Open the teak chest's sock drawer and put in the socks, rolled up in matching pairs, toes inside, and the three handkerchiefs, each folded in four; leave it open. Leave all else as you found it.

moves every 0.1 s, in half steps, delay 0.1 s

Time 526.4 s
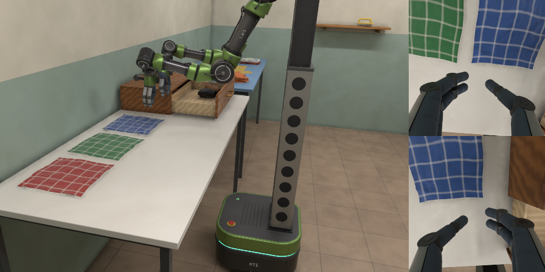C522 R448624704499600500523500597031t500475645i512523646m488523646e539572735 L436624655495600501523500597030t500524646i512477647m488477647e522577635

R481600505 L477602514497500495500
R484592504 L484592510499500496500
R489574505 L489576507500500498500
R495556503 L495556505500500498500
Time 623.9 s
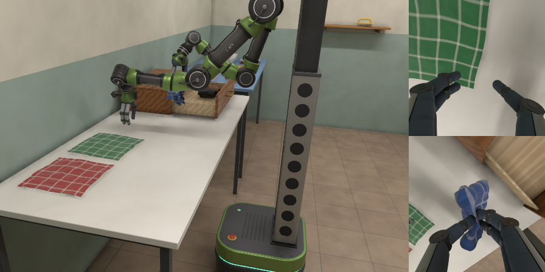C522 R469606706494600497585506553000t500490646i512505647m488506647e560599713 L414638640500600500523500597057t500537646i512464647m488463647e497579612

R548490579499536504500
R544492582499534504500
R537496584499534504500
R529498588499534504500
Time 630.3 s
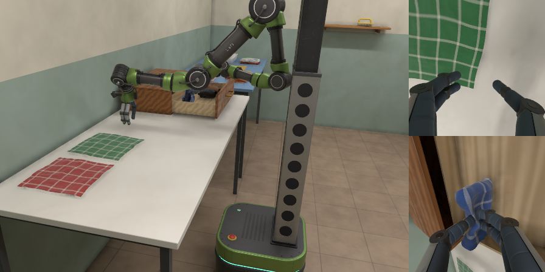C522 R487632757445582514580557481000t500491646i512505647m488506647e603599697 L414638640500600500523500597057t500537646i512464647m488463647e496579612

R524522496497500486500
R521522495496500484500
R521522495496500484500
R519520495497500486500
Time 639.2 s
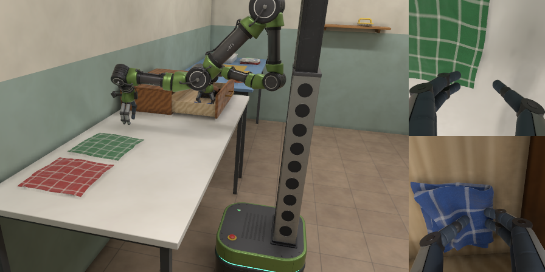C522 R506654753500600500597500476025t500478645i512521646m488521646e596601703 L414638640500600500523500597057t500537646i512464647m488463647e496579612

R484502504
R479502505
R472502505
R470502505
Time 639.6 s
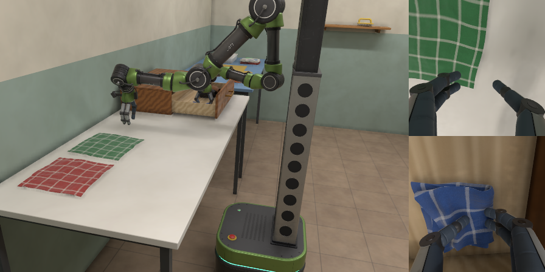C522 R503654754500600500597500477026t500478645i512521646m488521646e594601704 L414638640500600500523500597057t500537646i512464647m488463647e496579612

R468502506
R468502506
R466502506
R466502506t500498501
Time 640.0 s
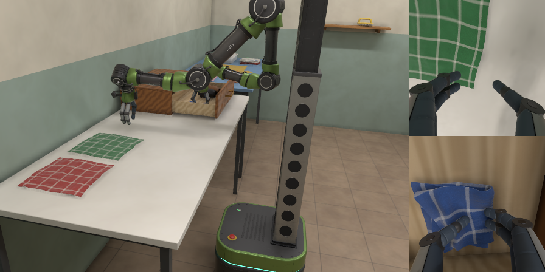C522 R497654754501600500597499477026t500478645i512521646m488521646e590602707 L414638640500600500523500597057t500537646i512464647m488463647e496579612

R467502508m500500501
R467502508
R467504508
R466504506m500499500
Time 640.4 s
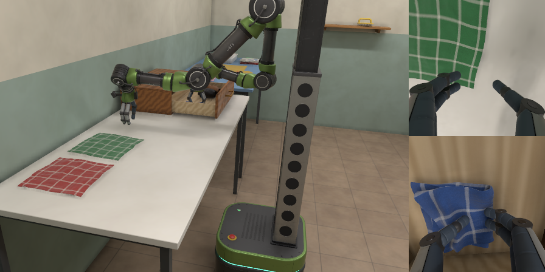C522 R492654756500600500597500477026t500478646i512521646m488521647e585602710 L414638640500600500523500597057t500537646i512464647m488463647e496579612

R466502506
R466502506
R468502506
R472502505i500499501
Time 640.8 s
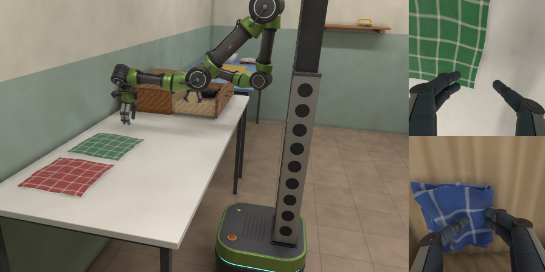C522 R486654757500600500597500477026t500478646i512521646m488521647e580602713 L414638640500600500523500597057t500537646i512464647m488463647e496579612

R478502503
R482502504
hold
hold
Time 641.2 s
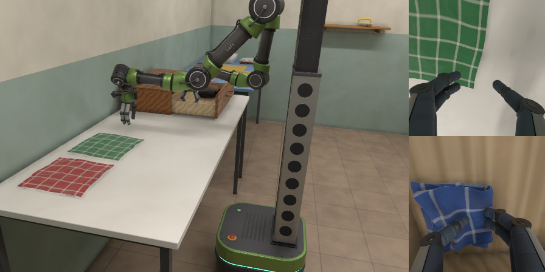C522 R482654758500600500597500477026t500478646i512521647m488521647e576602715 L414638640500600500523500597057t500537646i512464647m488463647e497579612

Rt500499500
Ri500500499
hold
Rm500501500
R502498500 L502494500
R502484500m500501499e498482500 L502480500e498480500
R502466500e498464500 L502462500e498462500
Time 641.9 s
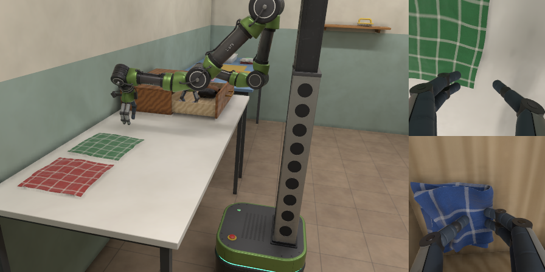C522 R482654758500600500597500477026t500478646i512521646m488521647e576602715 L414638640500600500523500597057t500537646i512464647m488463647e497579612

R502446500t500501500e498448500 L502444500e498446500
R502438500t500501500m500500501e498444500 L504438499e498442500
R502440500m500500501e498444500 L504440499e496442501
R502452500e498446500 L502452500e496442501
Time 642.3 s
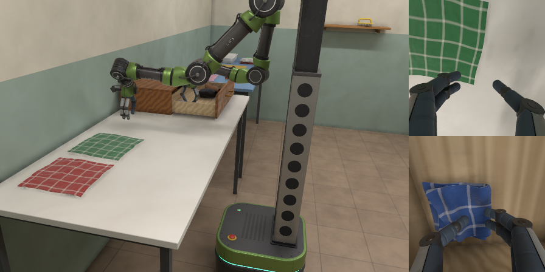C522 R482646758500600500597500477026t500478646i512521646m488521646e576595715 L414630640500600500523500597057t500537646i512464647m488463647e497573612

R502470500e498462500 L502470500e496458501
hold
hold
L502498500
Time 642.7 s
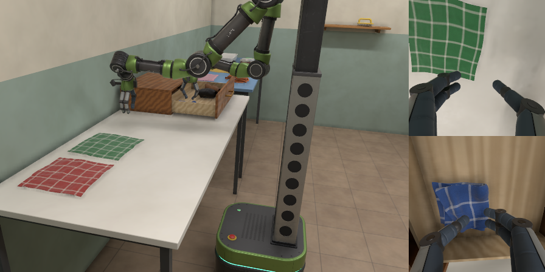C522 R482640758500600500597500477026t500478646i512521646m488521647e576588715 L414624640500600500523500597057t500537646i512464647m488463647e497566612

hold
hold
R502482500 L503498503500494500500m500501500
R503462497500498500500t500499500i500502501m500501500 L504498509500488500500t500499500i500501500
R503436495500496502500 L504498516500478500500t500496500i500503500m500503500
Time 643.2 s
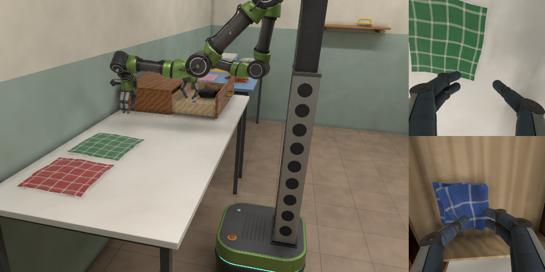C522 R482639758500600500597500477026t500478646i512521646m488521647e576588715 L414624641500600500522500598057t500537646i512464647m488463647e497566612

R504414493500494502500t500497500i500503500m500502500 L505498521500472500500t500498500i500502500
R503394489500492500500t500498500 L504498526500464500500t500496499i500503499m500504499
R500384482500490500500t500497500i500503500m500503500 L503498530500460502500t500499500i500501500m500501500
R485386464500484500500i500502500 L504500532500458502500i500501500m500501500
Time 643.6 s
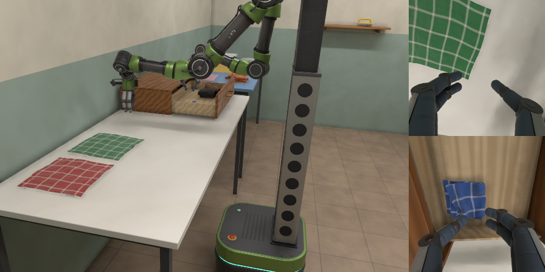C522 R482625756500600500598500480031t500475646i512523646m488523647e576588715 L415624644500600500505500600051t500534645i512466646m488466646e499568613

R468400446500480500500t500498500i500502500m500503500 L504500532500458502500
R446418431500478500500i500502500 L504498532502458500500t500496500i500503500m500503500
R431438420500480498500t500498500i500502500m500502500 L506500532502456500500t500498500i500502500
R418454415500480500500 L506500532500456500500t500496500i500503500m500503500
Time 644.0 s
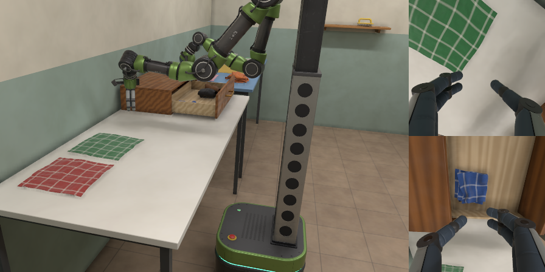C522 R476609748499600500600501491035t500473646i512526647m488526647e569587717 L415624650500600500480500598048t500532646i512467646m488467647e503570615

R412470414500480500500 L506500532500456502500t500499500
R408490417500482500500 L506498532500458502500
R403506422500484500500 L504498532500458502500i500500501
R401522429498484500500 L504498532500458500500i500501500m500501500
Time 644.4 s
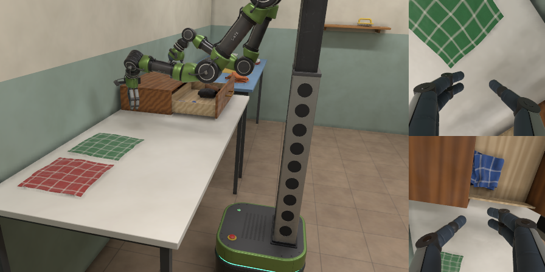C522 R461605734500600501600500502038t500472646i512527647m488527647e557584717 L415625655500600500456500590044t500531646i512469646m488469647e507573617

R398532434499486502500 L504500534500458500500i500501500
R400546442499486502500 L504500532500456500500t500496499i500503499m500503499
R403556449500488502500 L506498534500458502500t500498500i500503500m500503500
R415566463500490502500 L505498530500460502500t500496499
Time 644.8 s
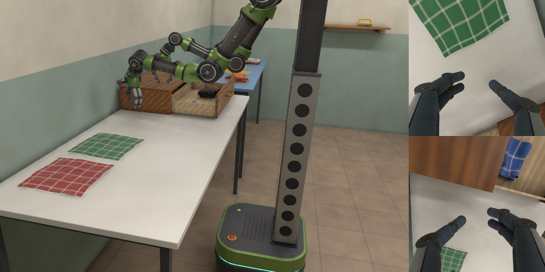C522 R444611723500600500599500510038t500472646i512527647m488527647e545580716 L416625661500600500435500576042t500529645i512471646m488471646e509573620

R430570474 L505498528500464502500t500500501
R449566485499496502500 L503498522500470500500t500496500i500503500m500502500
R465554492 L504498518500476500500t500501500i500501500m500501500
R481534498 Lt500501500
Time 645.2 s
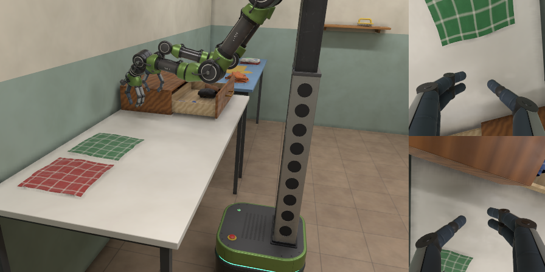C522 R432622718500600500599499514038t500472646i512527647m488527647e536575715 L416625665500600500421500562037t500527645i512473647m488473647e511574622

L503498505t500502500
hold
hold
hold
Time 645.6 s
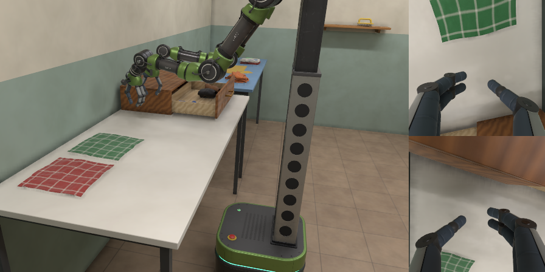C522 R430625718500600500599500514038t500472646i512527647m488527647e534574715 L416625666500600500419500558038t500528645i512474647m488473646e511574623

B500502500
B501510500
B501521500
B502532499
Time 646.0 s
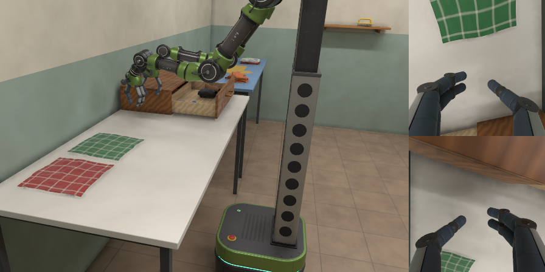C522 R429625717499600500599501514038t500472646i512527647m488527647e534574713 L416625665500600499419500558038t500528645i512474647m488473646e511574622

B502542500
B503551500
B504557500
B504562499
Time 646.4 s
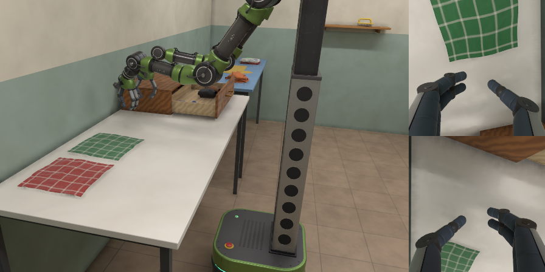C522 R424625698500600500599500514038t500472646i512527647m488527647e529574697 L410625646500600500419500558038t500528645i512474647m488473646e506574606

B504565500
B504566500
B504565500
B504563499
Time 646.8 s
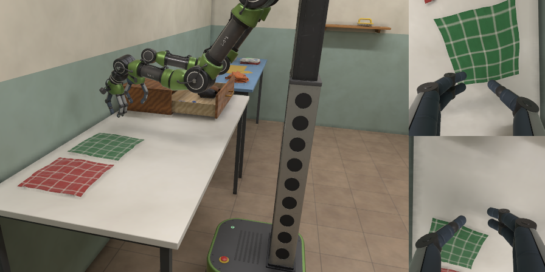C522 R416625672500600500599500514038t500472646i512527647m488527647e521574672 L402625621500600500419500558038t500528645i512474647m488473646e498574580

B504559499
B503552500
B502544500
B502534500
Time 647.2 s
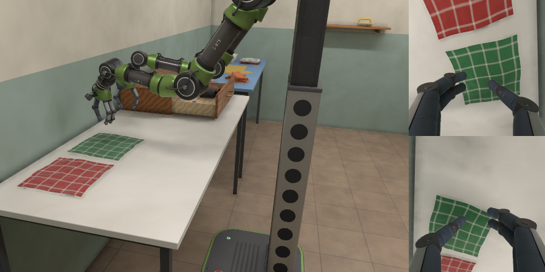C522 R409625649500600500599500514038t500472646i512527647m488527647e514574648 L395625597500600500419500558038t500528645i512474647m488473646e490574556

B502524500
B501513500
hold
hold
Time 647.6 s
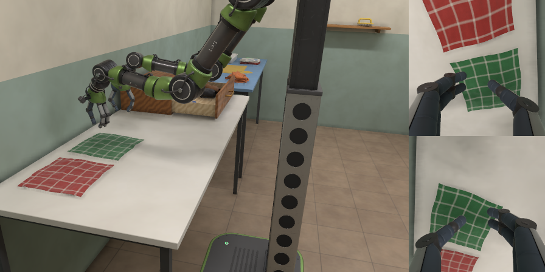C522 R406625641500600500599500514038t500472646i512527647m488527647e510574638 L392625589500600500419500559038t500528645i512474647m488473646e487574546

hold
hold
hold
hold
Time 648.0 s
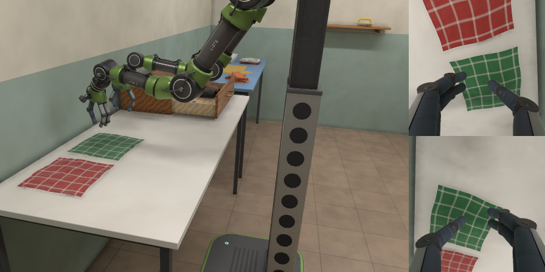C522 R406625642500600500599500514038t500472646i512527647m488527647e510574638 L393625590500600500419500559038t500528645i512474647m488473646e487574546

R500506498 L498506499
R496514499 L495514503500498500500
R492528500500502500500 L491526504
R487538499500504500500 L487536505500496500500
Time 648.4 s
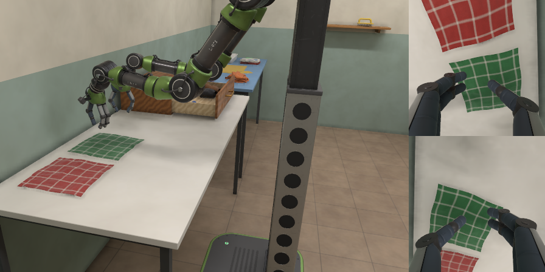C522 R406627641500600500599500514038t500472646i512527647m488527647e510574638 L392627590500600500419500558038t500528645i512474647m488473646e487574546

R485546497 L484548504500494500500
R485552497500504500500 L483554504
R487556497500504500500 L483556504500494502500
R487558497500504502500 L484558504500494502500
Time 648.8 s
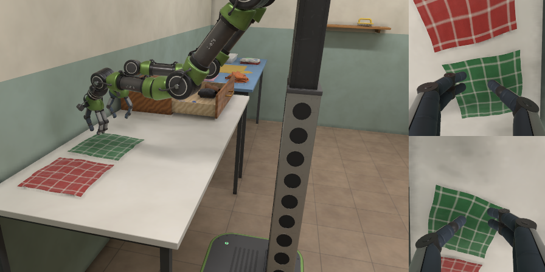C522 R403635641500600500599500512038t500472646i512527647m488527647e507572637 L389635591500600500417500556038t500528645i512474647m488473646e484571547

R489560498500504502500 L486560503500492502500
R491560498500504502500 L486560503
R491558498500506500500 L490560502500494500500
R493558498500506500500 L492560502500494500500
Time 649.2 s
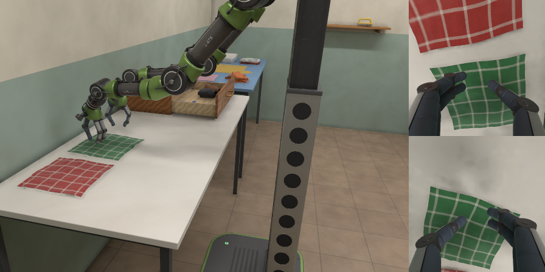C522 R401645641500600500600500509038t500472646i512527647m488527647e503569637 L386645591500600500415500553038t500528645i512474647m488473646e480568549

R495554497500506500500 L494556501500492500500
R500550498500506500500 L496552501
R500540498 L500540500500494502500
R502530500500504502500 L504528499
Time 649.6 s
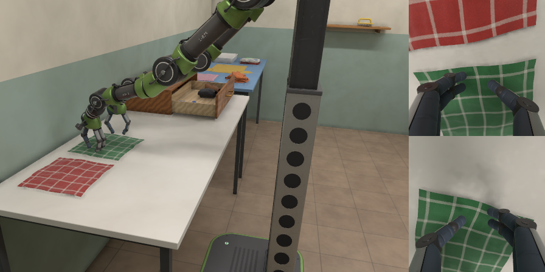C522 R399655641501600500600499506038t500472646i512527647m488527647e497565637 L384655592501600500413501549038t500528645i512474647m488473646e472561553

L506514499
R506506499
R504498499
hold
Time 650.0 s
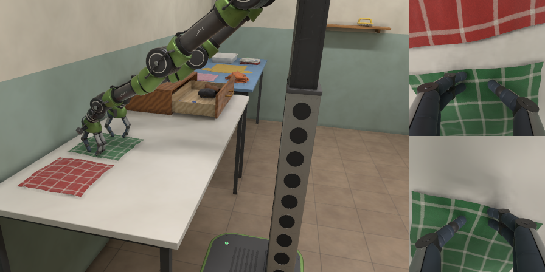C522 R399658641500600500600500504038t500472646i512527647m488527647e494561637 L384658592500600500412500548038t500528645i512474647m488473646e467554555

hold
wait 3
R506494501
hold
hold
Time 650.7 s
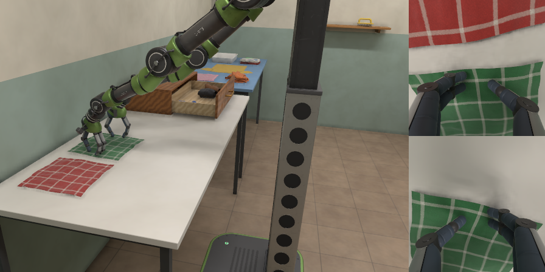C522 R399658641500600500600500505038t500472646i512527647m488527647e494561637 L384658592500600500412500548038t500528645i512474647m488473646e466554555

hold
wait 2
R504500499
R504502499 L507498496
R504504499
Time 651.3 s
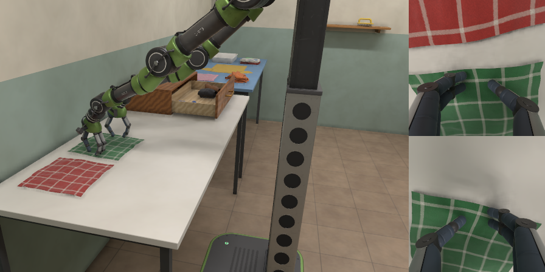C522 R399658641500600500600500504038t500472646i512527647m488527647e494562637 L384658592500600500412500548038t500528645i512474647m488473646e466554555

R504504499
hold
hold
hold
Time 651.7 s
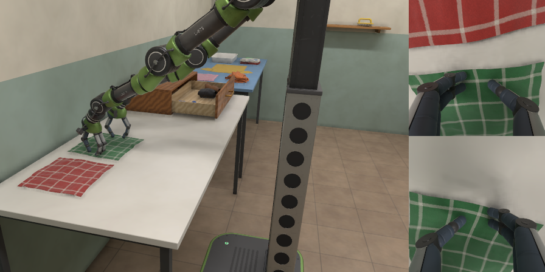C522 R399659641500600500600500505038t500472646i512527647m488527647e493560637 L384659592500600500412500548038t500528645i512474647m488473646e466553555

hold
hold
Rm500499500
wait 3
R506494499 L506492499
R506490499 L506486499500498500500
R506482499500500500500 L506480499
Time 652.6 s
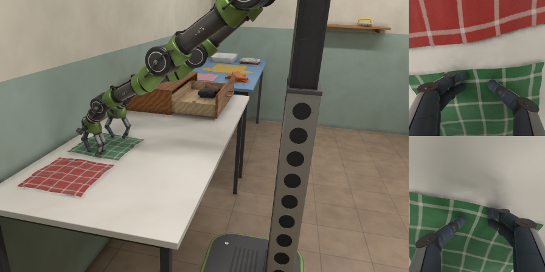C522 R399659641500600500600500505037t500472646i512527647m488527647e493560637 L384658592500600500412500548038t500528645i512474647m488473646e466553555

R506476499 L506474499
R506472499 L506472499
R506474501m500501500 L506474499
R504476501 L506476499
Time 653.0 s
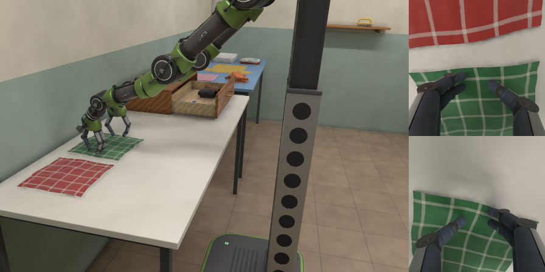C522 R400656641500600500600500505037t500472646i512527647m488526647e496564637 L384655592500600500412500547038t500528645i512474647m488473646e472560553

R504482501 L504482499
L504488499500500498500
R502492500
hold
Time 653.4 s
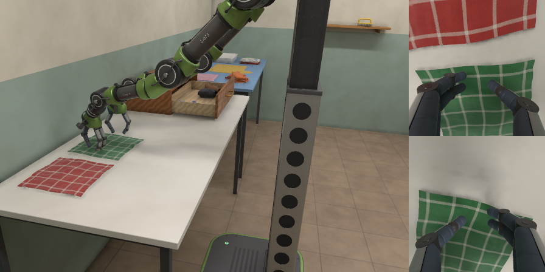C522 R400653641500600500600500505038t500472646i512527647m488527647e499566637 L385653592500600500412500547038t500528645i512474647m488473646e474563552

hold
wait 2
R504502499 L504502499e494498501
R504514499e492508502 L504512499e494510501
R504526499e492522502 L504526499e494522501
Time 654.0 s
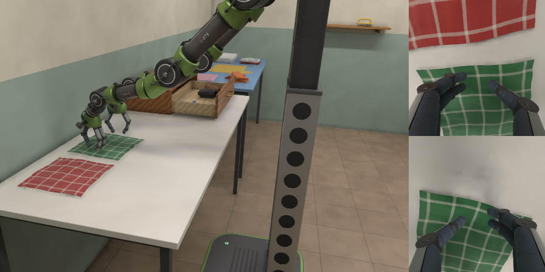C522 R400653641500600500600500505038t500472646i512527647m488527647e499566637 L385652592501600500412501547038t500528645i512474647m488473646e474563552

R502530500e492526502 L504530499e494528501
R502522500e492520502 L502522500e494522501
L502510500
hold
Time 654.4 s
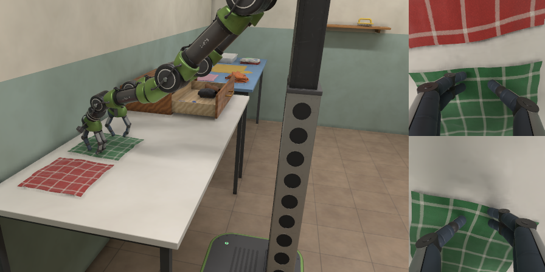C522 R400658641500600500600500505038t500472646i512527647m488527647e499570637 L385657592501600500412501547038t500528645i512474647m488473646e474567552

hold
hold
hold
hold
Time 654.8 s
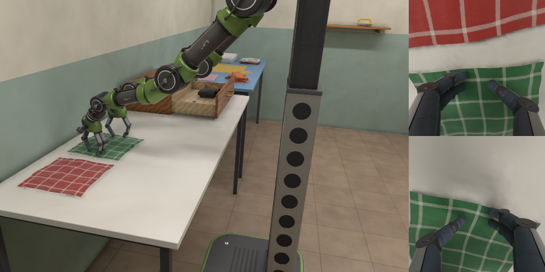C522 R400658641500600500600500505038t500472646i512527647m488527647e499571637 L385658592501600500412501547038t500528645i512474647m488473646e474568552

L504498499
R502500500 L504500499
R504504499 L504502499
R504506499 L504504499
R504506499 L504504499
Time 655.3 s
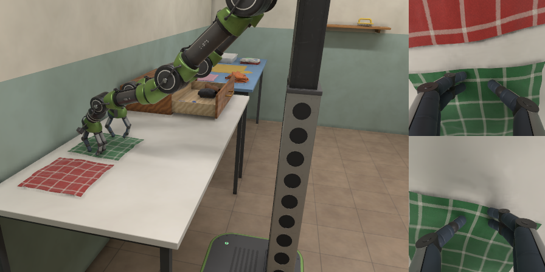C522 R400659641500600500600500505038t500472646i512527647m488527647e498571637 L385658592501600500412501547038t500528645i512474647m488473646e474568552

R502504500 L504504499
R502506500 L502504500
Rm500499500 L502504500
R504504499t500505500i500495500m500495500 L502506500t500495500i500505500m500505500
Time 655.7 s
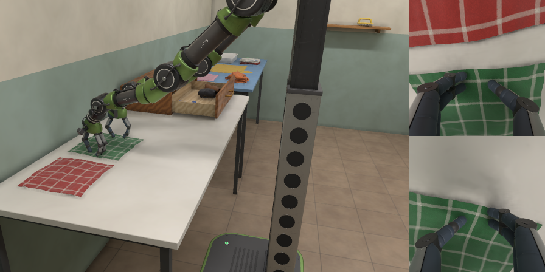C522 R400659641500600500600500505038t500472646i512527646m488527647e498570637 L385659592500600500412501547038t500528645i512474646m488473646e473567553

hold
Rt500505500m500495500 L504504499
Rt500505500i500495500m500495500 Lt500496500i500505500m500504500
Rt500505500i500496500m500495500 L508502498t500496500i500504500m500504500
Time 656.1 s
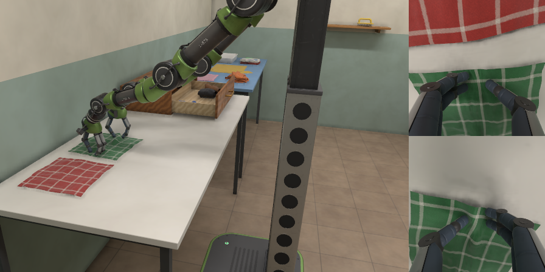C522 R400659641500600500600500505029t500477646i512522646m488523646e497570637 L384659592500600500412500547029t500524645i512478646m488478646e472565553

Rt500505500i500496500m500495500 Lt500496500i500504500m500504500
Rt500505500i500496500m500495500 Lt500496500i500504500m500504500
Rt500505500i500496500m500495500 Lt500496500i500504500m500504500
Rt500505500i500496500m500495500 L503504497t500496500i500504500m500504500
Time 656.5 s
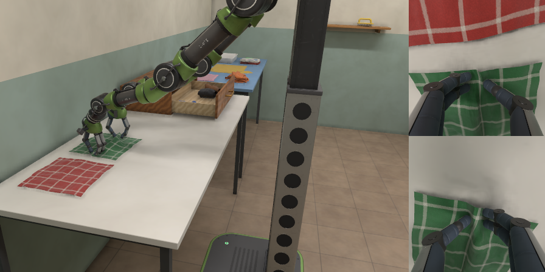C522 R399659640499600500600501505019t500482646i512518646m488517646e498570637 L385659592500600500412500547021t500520645i512483646m488482646e472566553

Rt500505500i500496500m500495500 Lt500496500i500504500m500504500
R506506501t500505500i500496500m500495500 L505502497t500496500i500504500m500504500
Rt500505500i500496500m500495500 Lt500496500i500504500m500504500
Rt500505500i500496500m500495500 Lt500496500i500504500m500504500
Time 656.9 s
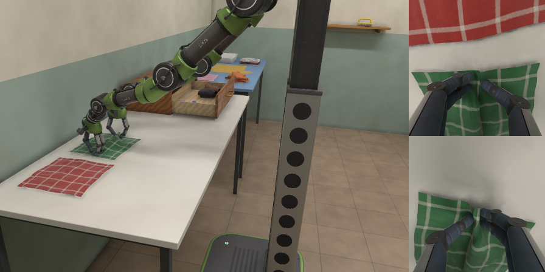C522 R399659640499600500600501505009t500486646i512513646m488512646e498570637 L385659592500600500412500547013t500516645i512487646m488486646e472566553

Rt500505500i500496500m500495500 Lt500496500i500504500m500504500
R507504502t500505500i500496500m500495500 L503504497t500496501i500504501m500504501
Rt500505500i500496500m500495500 Lt500496500i500504500m500504500
Rt500501500i500496501m500495500 Lt500496500i500504500m500504500
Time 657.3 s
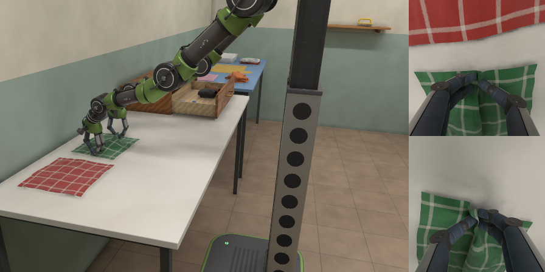C522 R399659640499600500600501505000t500491646i512509646m488507647e497570637 L385659592500600500412500547004t500512645i512491647m488491647e472566553

R507506502i500496500m500494499 Lt500495500i500505500m500505500
Rt500500499i500494500m500493499 L505504495t500499500i500505500m500505500
Ri500494499m500498499 Lt500501500i500505500m500505500
R504506501i500494499 L505504497i500506499m500506499
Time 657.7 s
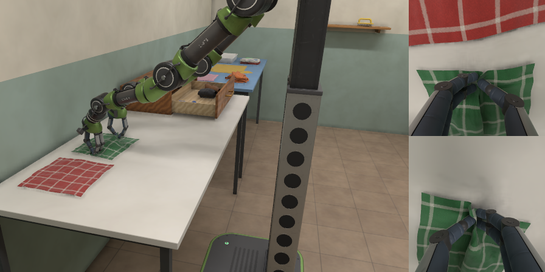C522 R400659640499600500600501505000t500489646i512506647m488505647e497570637 L385659592500600500412500547000t500511646i512494647m488494647e472566553

R504504501t500506498i500498498m500496498 Lt500495499i500503499m500503499
Rt500509496i500496497m500493497 L503504497t500491497i500504497m500504497
R504504501t500513495i500493496m500490496 Lt500487495i500507496m500507496
hold
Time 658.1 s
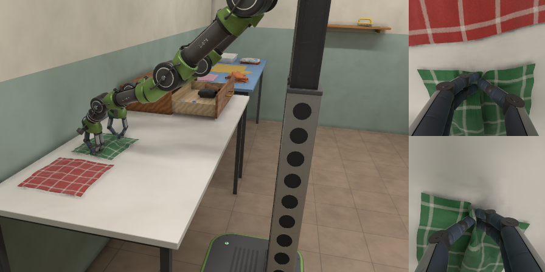C522 R400659640500600500600500505000t500489646i512505646m488505647e497570637 L384659592500600500412500547000t500510646i512495647m488496647e472566553

R506504501 L507502496
R506506499
L506502499
R506504499
